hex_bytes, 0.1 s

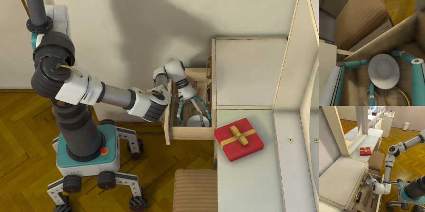R 56 1518 1043, 35 74 -57, -38 67 63, 103, tips 0 -18 199, 68 39 199, -68 39 199. Camera 1566, -7 79 61, 100 9 0

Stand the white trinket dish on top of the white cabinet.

7FE80B80880680D7FE685800800800800800800800800800
